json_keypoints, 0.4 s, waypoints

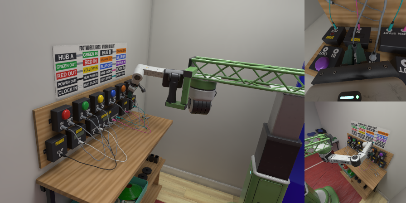R 903 -268 257, 42 -31 -86, -1 94 -34, 13. Base. Camera 210 1095 753, 32 -89 -33, -92 -37 9
{"arm": {"points": [852.7, -231.4, 359.7, 902.9, -283.9, 262.7, 902.5, -252.6, 251.3]}, "base": [0.0, 0.0, 0.000]}

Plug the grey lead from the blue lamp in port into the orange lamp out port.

{"arm": {"points": [869.1, -231.3, 359.2, 919.3, -277.7, 260.0, 919.1, -258.9, 253.1]}, "base": [-0.1, 0.0, 0.000]}
